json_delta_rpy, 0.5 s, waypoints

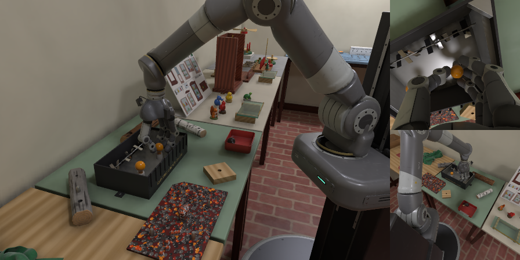R 567 -252 56, 0 0 -100, -84 -54 0, 25, tips 0 -21 176, 30 16 178, 0 28 177, -30 17 178. Base. Camera 618 625 528, -18 -89 -43, -98 19 2

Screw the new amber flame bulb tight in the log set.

{"arm": {"position": {"x": -4.5, "y": -2.2, "z": 0.8}, "rotation": {"roll": -0.4, "pitch": -0.1, "yaw": -39.5}, "grip": 0.06, "thumb": {"thumb_x": 0.0, "thumb_y": 22.4, "thumb_z": -10.0}, "index": {"index_x": 0.0, "index_y": 0.6, "index_z": 0.0}, "middle": {"middle_x": 0.0, "middle_y": -19.4, "middle_z": -6.2}, "ring": {"ring_x": 0.0, "ring_y": -0.5, "ring_z": -0.1}}}
